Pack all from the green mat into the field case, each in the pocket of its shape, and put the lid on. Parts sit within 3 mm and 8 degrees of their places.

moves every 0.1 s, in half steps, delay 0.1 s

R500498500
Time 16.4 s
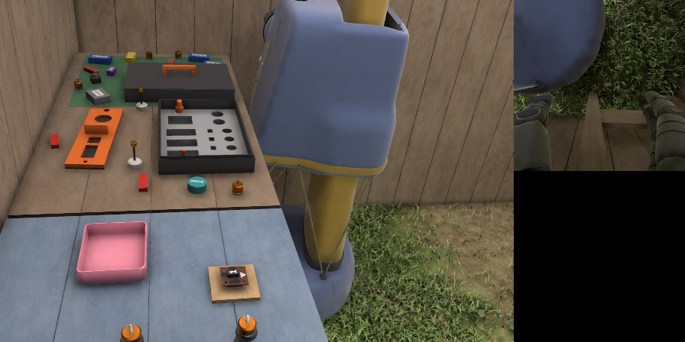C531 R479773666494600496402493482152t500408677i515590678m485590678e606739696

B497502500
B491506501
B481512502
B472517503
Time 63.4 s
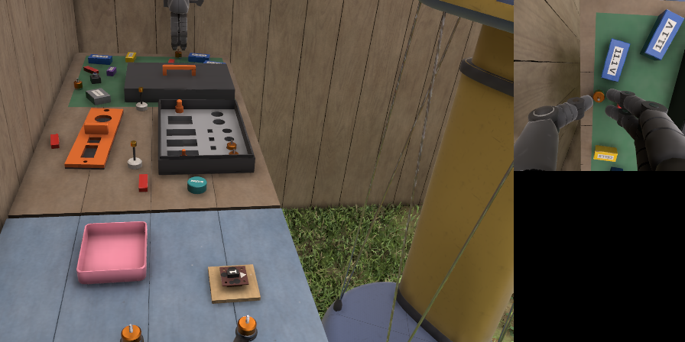C531 R443640684500600500514500401021t500478676i515521678m485521678e528481676

hold
hold
R500506500500502500500t500496501i500504500m500504500
R499514504
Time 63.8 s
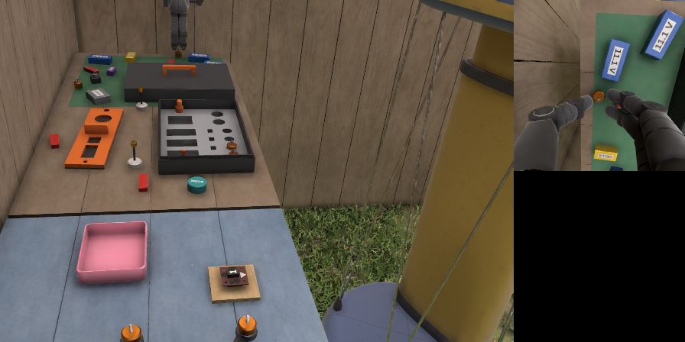C531 R443641684500600500514500401023t500477676i515522678m485522678e527481675

R499520504t500496500
R501520502
R502520499500500500500i500501500
R504516499
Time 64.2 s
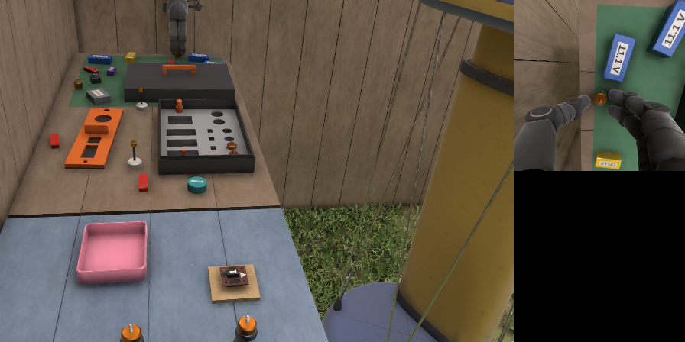C531 R442646685500600500513500401030t500473676i515525678m485525678e523482673

R504506499
hold
hold
hold
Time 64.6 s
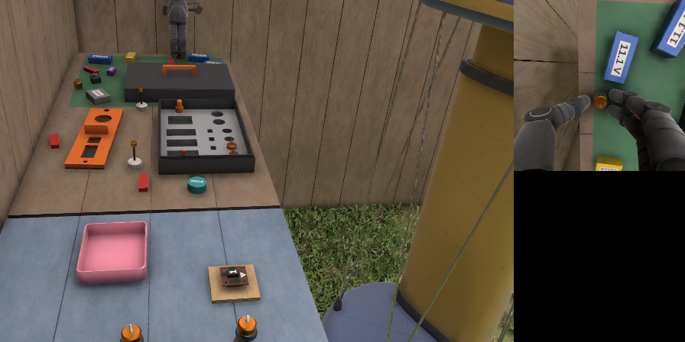C531 R442647685500600500513500401030t500473676i515525678m485525678e522482672

Rt500504500i500495500m500496500
Ri500494500m500495500
Rt500504500m500495500
Rt500504500i500494500m500495500
Rt500504500i500494500m500495500
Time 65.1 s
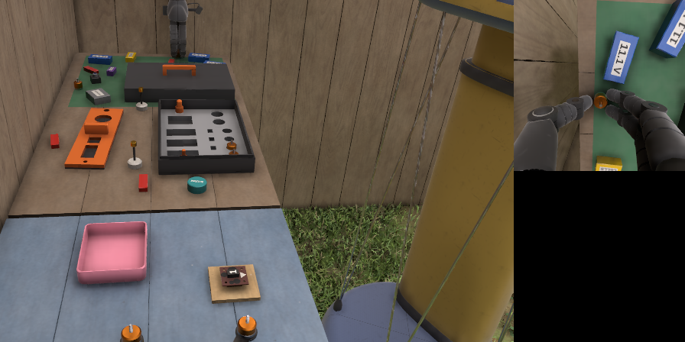C531 R442647685500600500513500401021t500477676i515520678m485521678e522482672

Rt500504500i500494500m500495500
R502496499t500499500i500499499m500495500
Rt500501500i500498499m500499500
Rt500504499i500496499m500498499
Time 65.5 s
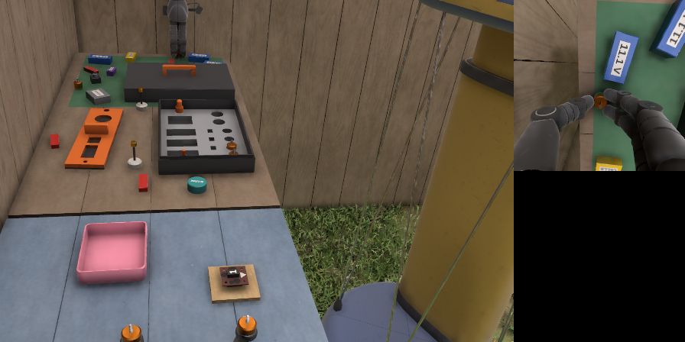C531 R442647685500600500513500401015t500478677i515516678m485516679e522482672

Rt500508497i500494498m500497498
R502494499t500506498
R502480499t500506498
R503462497
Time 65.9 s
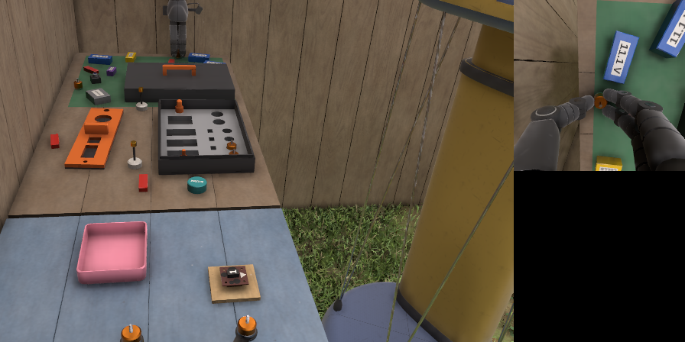C531 R442647685500600500514500401013t500480676i515516678m485516678e523482673

R509436486m500496499
R513420471t500506498i500494498e535480523
R522418442500498500500t500507498e539478524
R531430413501496498500i500493498m500495499
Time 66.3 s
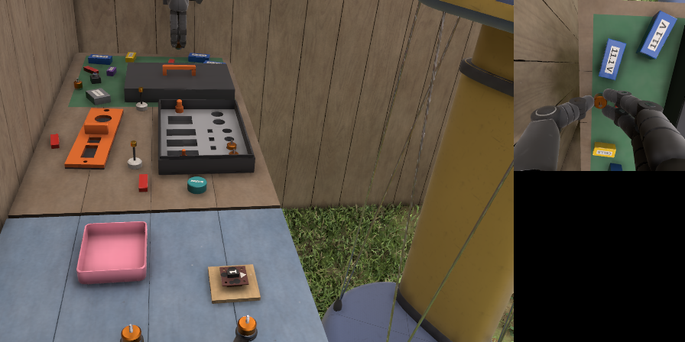C531 R444633681499600500513500401013t500480676i515515678m485516678e533477679

R537452392501496498500t500508497m500495498
R541472381498496499500
R542488377498496499500
R541494379499496498500
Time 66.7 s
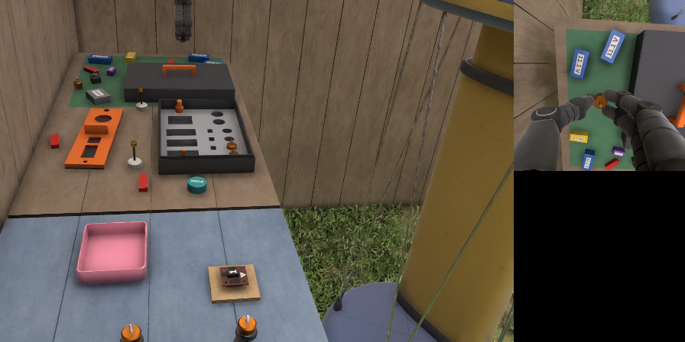C531 R451625658499600500517501401012t500481676i515516678m485515678e539475682

R542496377499496498500e481510488
R545498380498496499500e480512490
R544498378498496499500e475510486
R543498379498496499500e464508483
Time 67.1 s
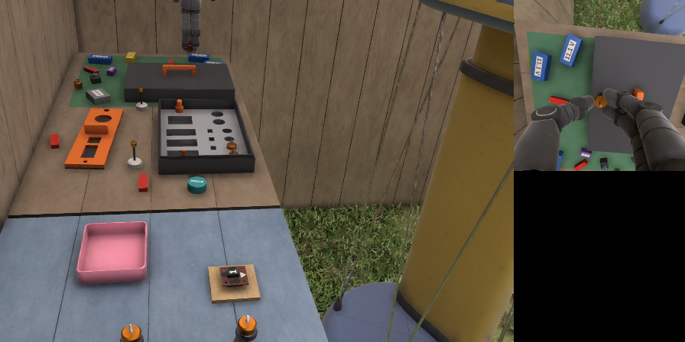C531 R460625632500600501519501402012t500481676i515516679m485515678e535477680

R543498379498494499500e459510477
R543498379
R543496381498496499500
R543496381499496498500
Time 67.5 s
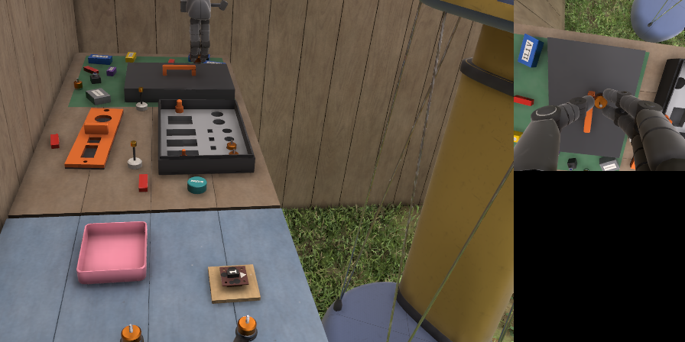C531 R468625607499600500522501403012t500481676i515516679m485515678e526479675

R543496379499496498500
R541496379498496499500
R545498380498494499500
R545498380e425520437
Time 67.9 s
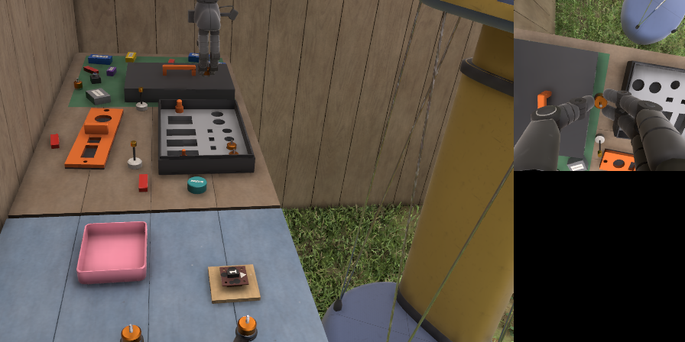C531 R477625581500600500526500403012t500481676i515516679m485515678e511483665

R543496381500496500500
R541496381500496500500
R543500381499496498500
R543504381498496499500e422524405
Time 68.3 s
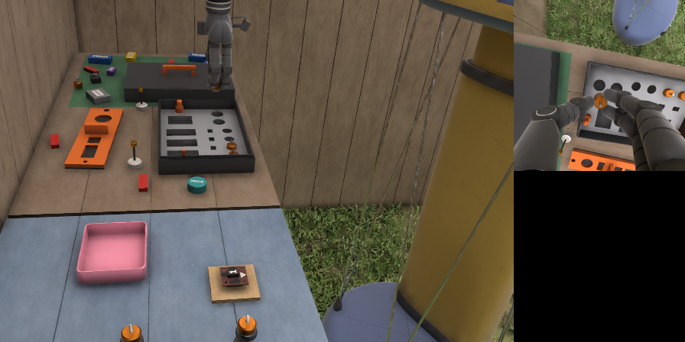C531 R486625556500600500529500404012t500481676i515516679m485515678e494488647

R542516385498496499500e427530398
R539528393500496500500e433538398
R531544420500496500500e452542416
R520554448e471538443
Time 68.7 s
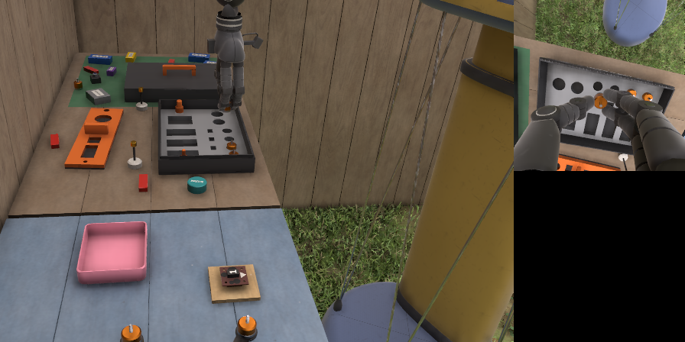C531 R494630532500600500531500405012t500481676i515516679m485515678e479496625

R511546476
R506532494
R503514503498500499500
R504502501
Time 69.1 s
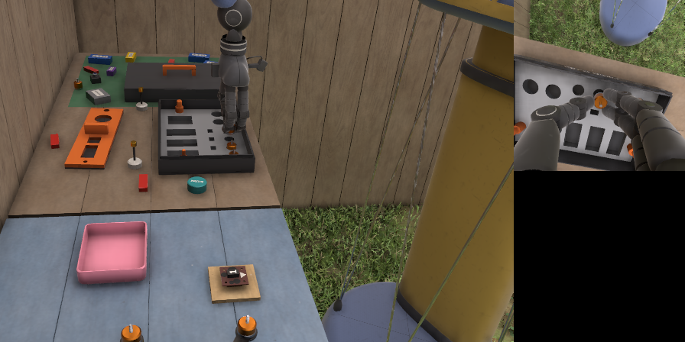C531 R495639527500600500532500405012t500481676i515516679m485515678e477501620

hold
hold
R500502500498500499500
R497508503497500497500
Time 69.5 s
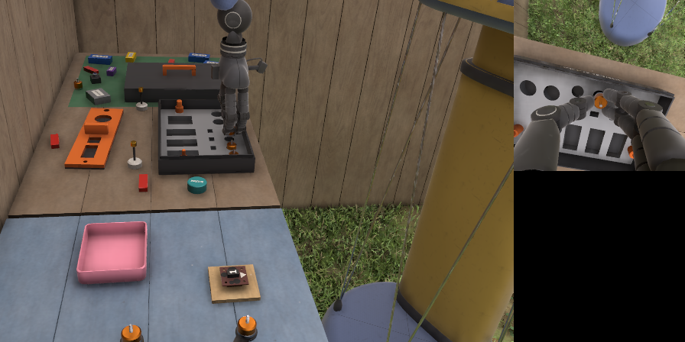C531 R495639527501600499532499405012t500481676i515516679m485515678e477501621

R499510504
R501510502498500499500
R502508499
R502508499
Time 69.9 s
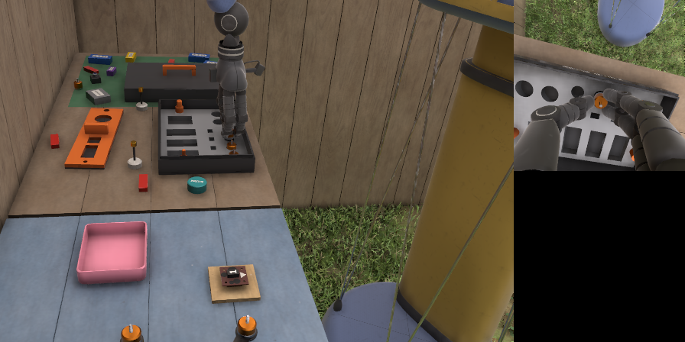C531 R494642528502600498532497405012t500481676i515516679m485515678e478502622

R502508499
R502508499
R502504499
hold
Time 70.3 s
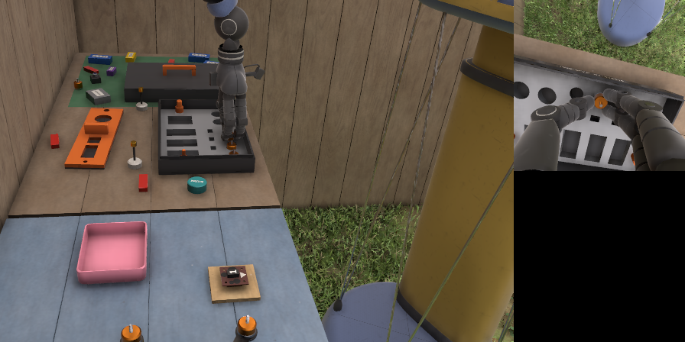C531 R494644528502600498532497405012t500481676i515516679m485515678e478503622

hold
hold
hold
R504498501t500507498i500492497m500496499
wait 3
Rt500503499i500496498m500498499
Rt500500499i500499500m500499500
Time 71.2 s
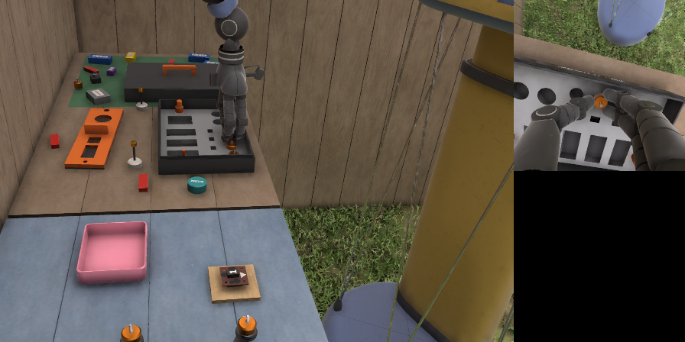C531 R495644528502600498532497405012t500481676i515516679m485516678e478503622

Rt500498500i500501500m500502500
Rt500497500i500503500m500503500
Rt500497500i500503500m500503500
hold
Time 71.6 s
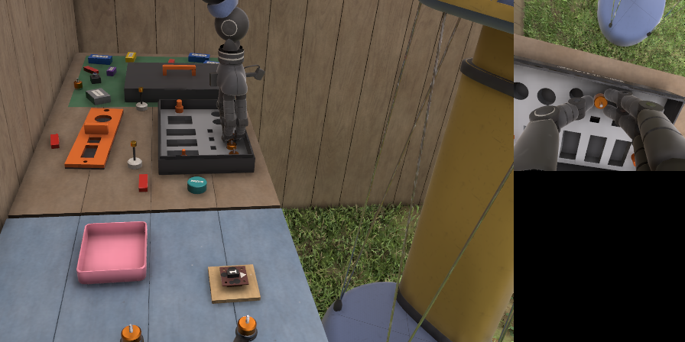C531 R495644528502600498532497405018t500479676i515519679m485519678e478503622

hold
hold
Rt500498501
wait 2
R502496499m500501500
R502484501t500488501i500511500m500510500
R501466502t500483500i500515499m500514500
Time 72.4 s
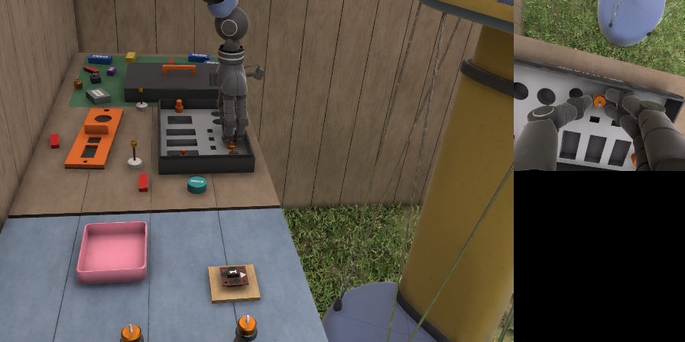C531 R495644528502600498532497405022t500476676i515520679m485520678e478502622

R499442516500502500500t500490500
R495430536t500497500m500507500e523454553
R487434569502504501500t500502500
R481448597502508501500
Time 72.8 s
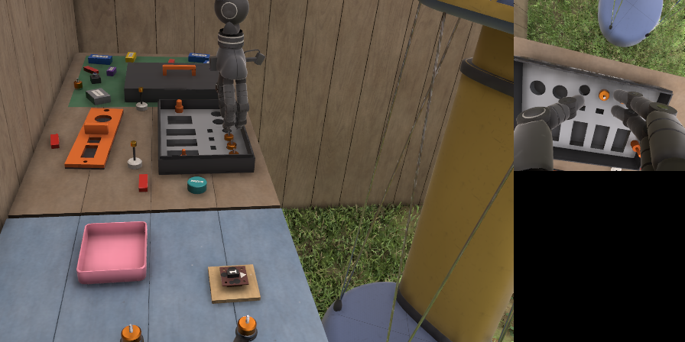C531 R493632534502600498531497405047t500464677i515534678m485533678e484494633

R477468614500510500500
R476482620500508500500
R476492620502508501500
R474496620502510501500
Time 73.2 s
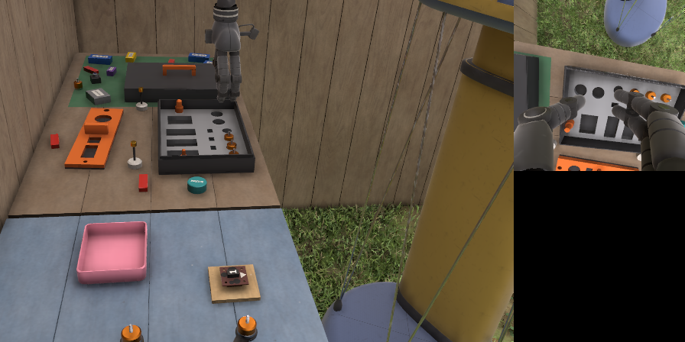C531 R488626558502600497525497403047t500465677i515534678m485534678e502487656

R476498618502510501500
R476496620502508501500
R476496620502508501500
R476498620501508502500
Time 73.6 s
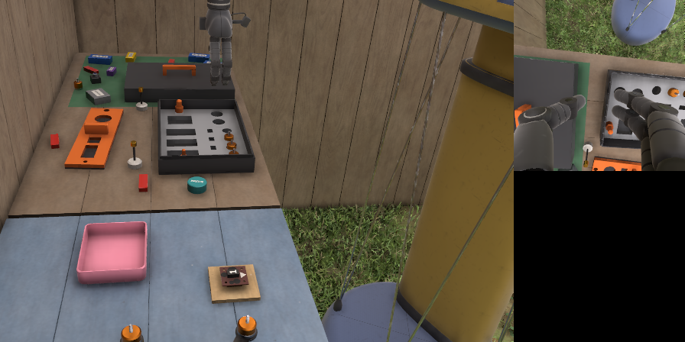C531 R482626584502600498519498402047t500465677i515534678m485534678e520481671

R476498618501510502500
R476496620501510502500
R476498620502508501500
R474498620502508501500
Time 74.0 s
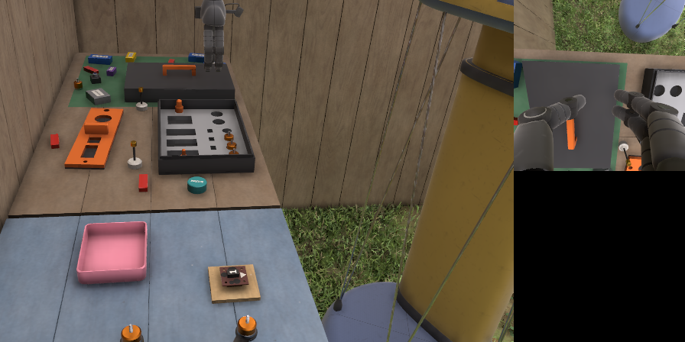C531 R477626611501600498512498401047t500465677i515534678m485534678e534475680

R474496620502510501500
R476496620501510502500e551502526
R476496618501508502500e547512523
R474496626501510502500
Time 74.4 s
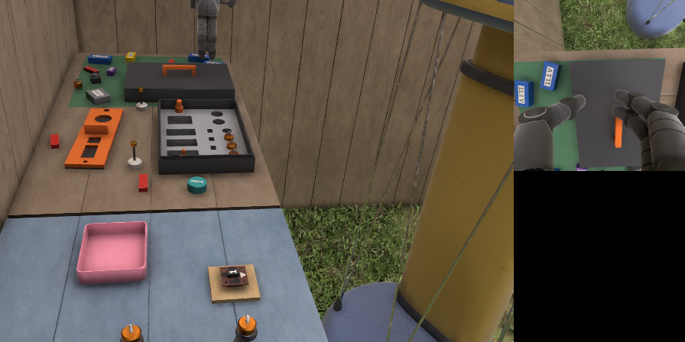C531 R471627635501600498506498400047t500465677i515534678m485534678e544474684

R478498627502510501500
R476504620502508501500
R475512616504508501500e496504501
R479524611504508501500
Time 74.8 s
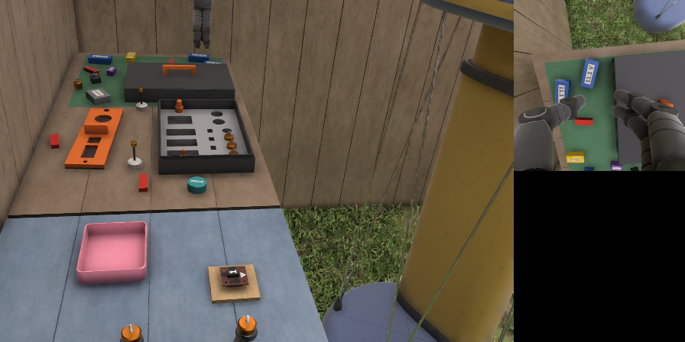C531 R465628662501600499499499400047t500465677i515534678m485534678e548473686

R482538585501506502500
R488550559501504502500
R495546530
R501532509502502501500
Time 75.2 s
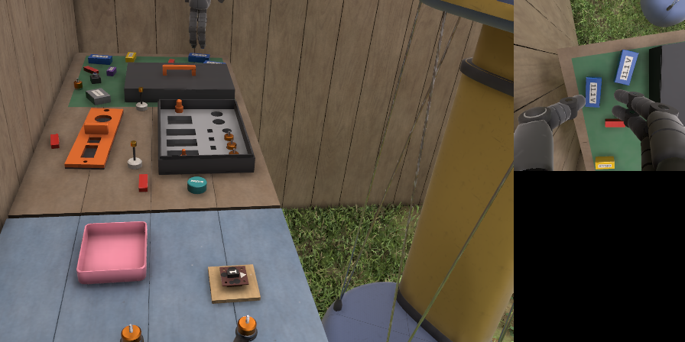C531 R461637679500600499495499400047t500465677i515534678m485534678e541475683

R503514497
R505502497
hold
hold
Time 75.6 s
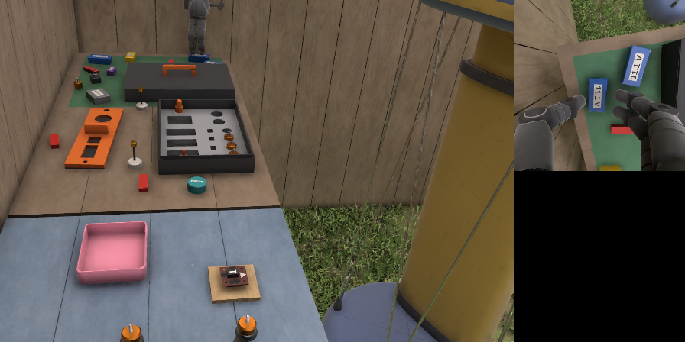C531 R461640680500600500494500400047t500465677i515534678m485534678e540475683

hold
hold
R501496496
hold
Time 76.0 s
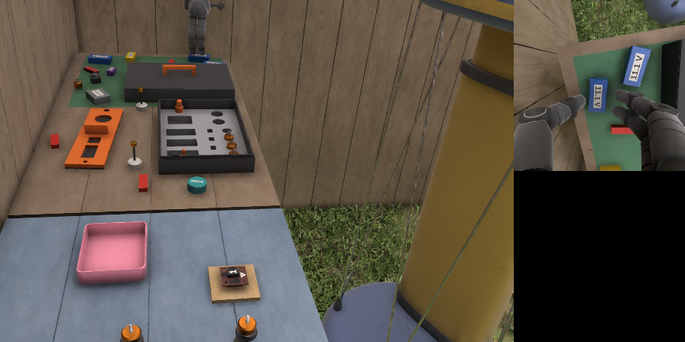C531 R461640680500600500494500400047t500465677i515534678m485534678e540475682

hold
R502496499
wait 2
R501504502
R500512506502498501500
R501520504
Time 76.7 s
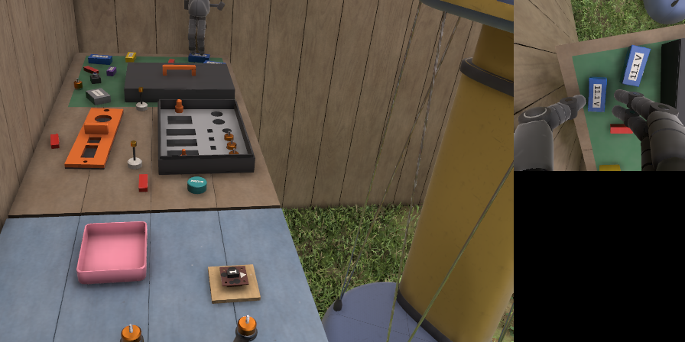C531 R461641680500600500494500400047t500465677i515534678m485534678e538476682

R501522502
R502520501
R504514499
hold
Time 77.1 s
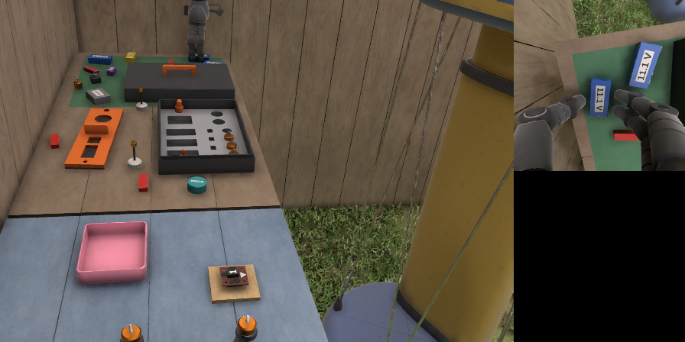C531 R461646681500600500495500400047t500465677i515534678m485534678e535477680

R504498499
hold
hold
Rt500504500i500496500m500495500
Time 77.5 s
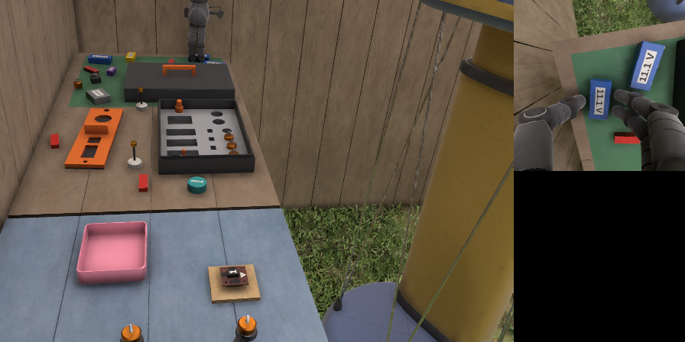C531 R461647681500600500495500400047t500465677i515534678m485534678e535477680

Rt500505500i500495500
Rt500505500m500495500
Rt500505500i500496500m500495500
R502496499t500505500i500496500m500495500
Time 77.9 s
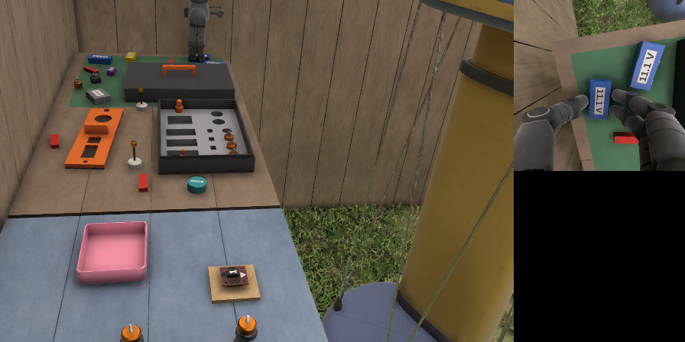C531 R461647681500600500495500400036t500471677i515529678m485528678e535477680

Rt500505500i500496500m500495500
Rt500500499i500496500m500499500
Rt500502499i500499500m500498499
Rt500505498i500498499m500496498
Rt500509498i500496499m500494498
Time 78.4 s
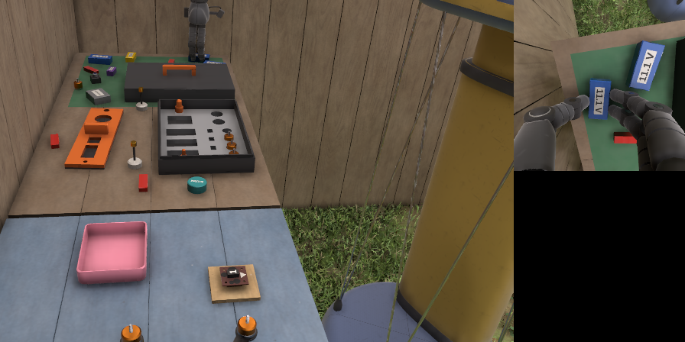C531 R461647681500600500495500400032t500472677i515527678m485526678e535477680

R502494499t500510497m500493498
R502480499t500509498i500495499
R503462497t500508498
R502438486e529494515
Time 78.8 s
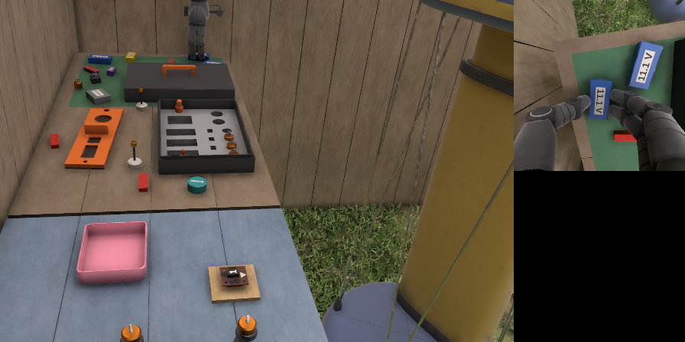C531 R461644680500600500495500400031t500473677i515527678m485526678e537476681

R504422472e538492518
R504420440500498500500
R504430411500496500500
R505452389500496500500
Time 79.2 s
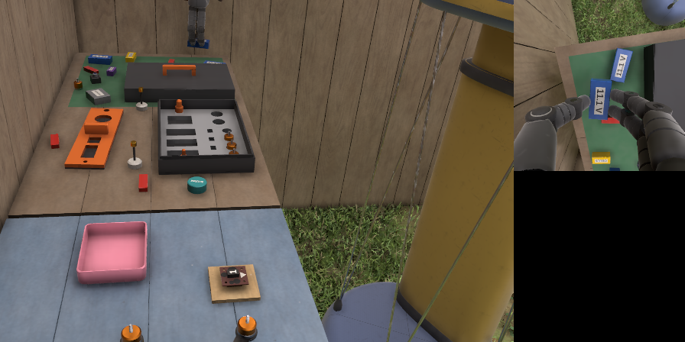C531 R461628669499600501497501400031t500473677i515527678m485526678e546473685

R504470378498496499500
R505486376499496498500e462514486
R505494374499494498500e456518480
R505496374e448516478
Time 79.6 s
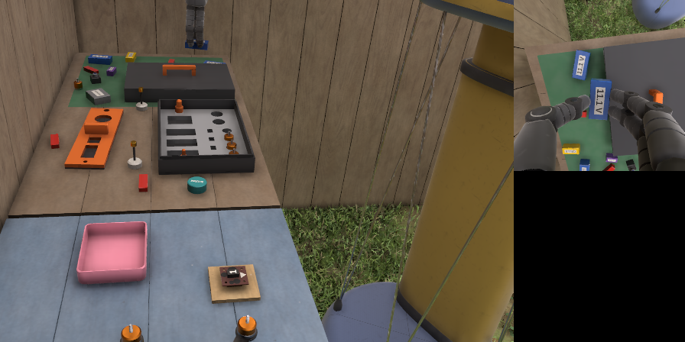C531 R462625643500600501500501400031t500473677i515527678m485526678e541475683

R509498375500496500500e446514473
R509498377500494500500e442516470
R507496375498494499500
R507496375498496499500
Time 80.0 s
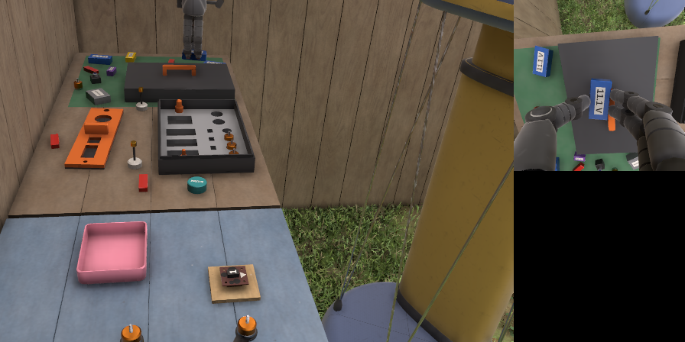C531 R463625616499600501504501400031t500473677i515527678m485526678e530478677

R509496377498496499500
R507496376498496499500
R507496375498496499500
R507496375500494500500
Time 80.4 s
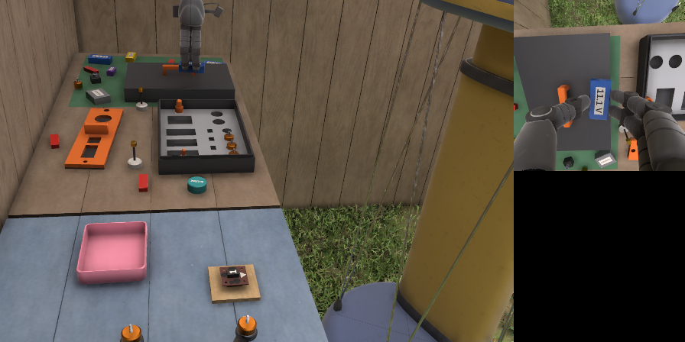C531 R464625590500600500506500400031t500473677i515527678m485526678e514482667

R509498377500494500500
R507496376498496499500
R507496376498496499500e422518420
R507496376500494500500e421514415
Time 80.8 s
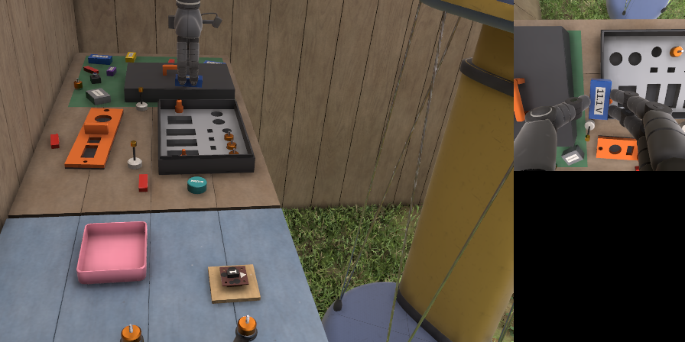C531 R465625564500600500510500401031t500473677i515527678m485526678e497486652

R507496375500494500500e424518408
R509500377e430520407
R509504377498496499500e434522400
R507516381498494499500
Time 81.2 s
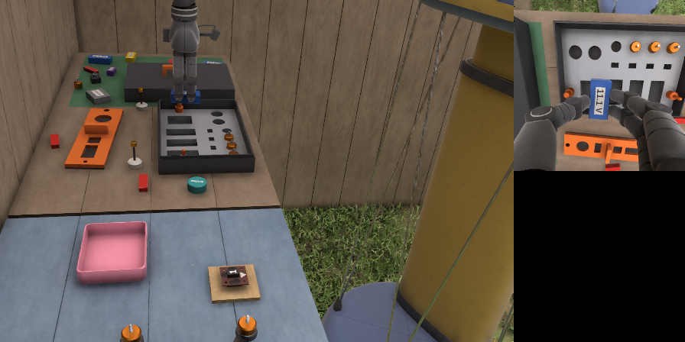C531 R465626537500600500513500401031t500473677i515527678m485526678e481490631

R506530391
R506544418500498500500
R506550447
R505544476
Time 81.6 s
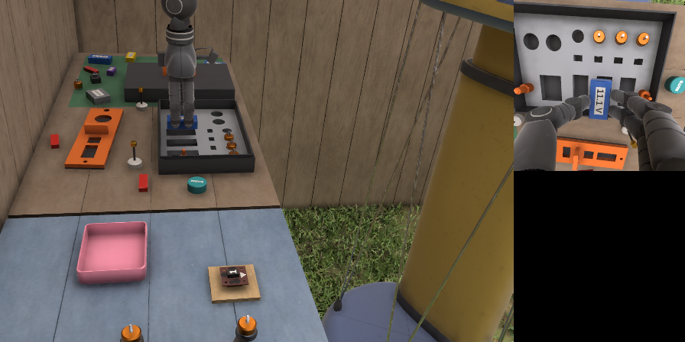C531 R466635519501600501516501401031t500473677i515527678m485526678e473497613

R504530495498498501500
R502514501
hold
hold
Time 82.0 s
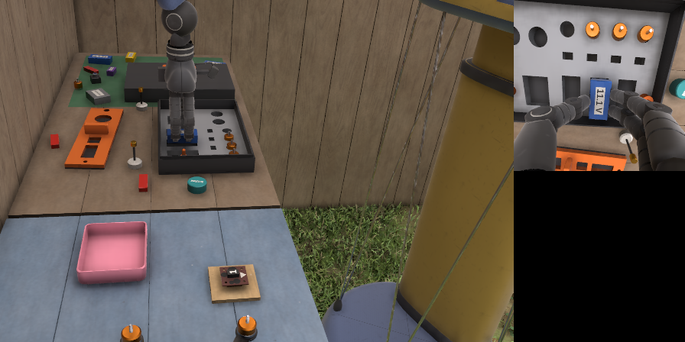C531 R466640518500600500516500401031t500473677i515527678m485526678e473500611

hold
hold
R504496501
Ri500494498m500494499
R504496501
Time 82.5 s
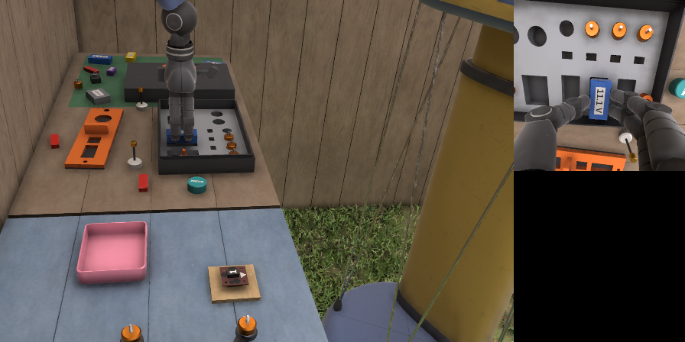C531 R466640518500600500516500401031t500473677i515527678m485526678e473500612

hold
hold
R502502501502500501500
R501508502e497502491
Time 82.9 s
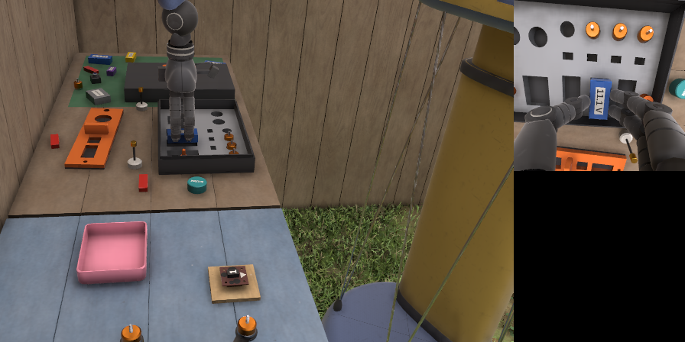C531 R466640518500600500516500401031t500473677i515526678m485526678e473500611

R501510502
R502508501
R502508499
R502508499
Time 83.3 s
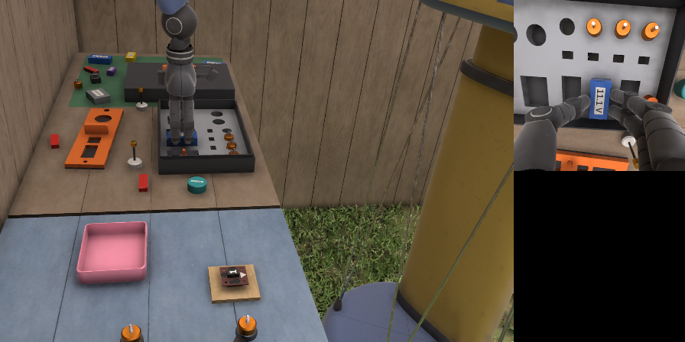C531 R466642519500600501516501401031t500473677i515526678m485526678e472501610

hold
R504500501
hold
hold
Rt500506499i500496499m500495499
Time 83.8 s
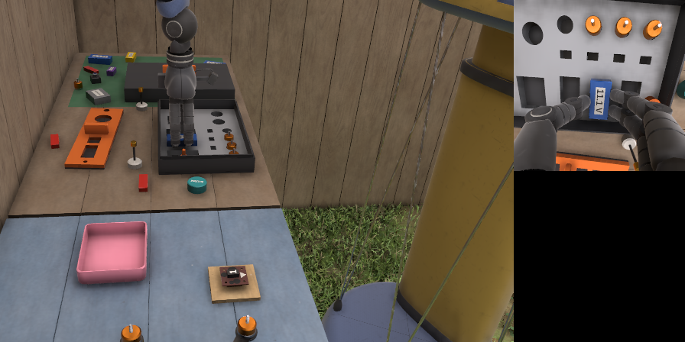C531 R466644519500600500516500401031t500473677i515526678m485526678e472501610

Rt500502500i500499500m500498500
Rt500499500i500501500m500501500
Rt500498500i500502500m500502500
Rt500497500i500503500m500503500
hold
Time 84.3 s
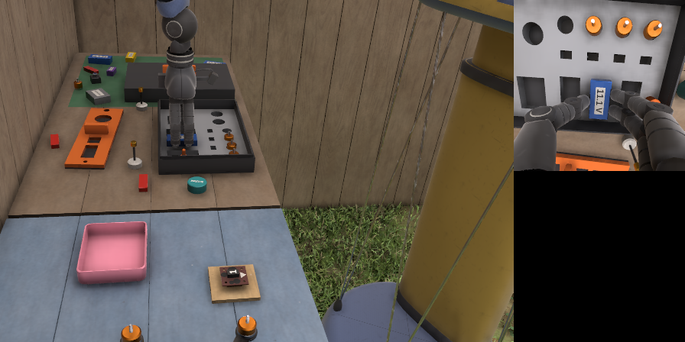C531 R466644519500600501516500401034t500471677i515528678m485528679e472501610

Ri500501500
Ri500499500
R502494499i500499500
R502486499m500500499
R502476499
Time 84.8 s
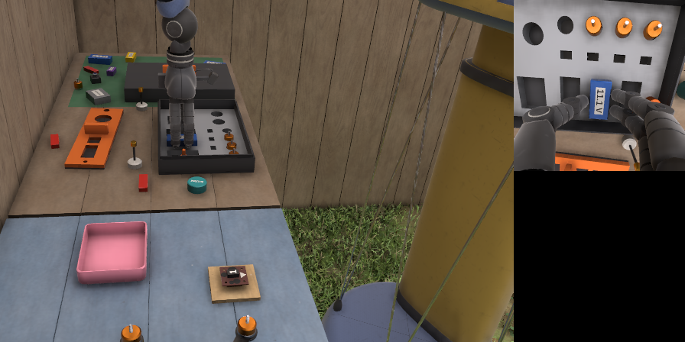C531 R466643519500600501516501401037t500470677i515529678m485530679e472501611

R502470499499500502500
R502472499
hold
hold
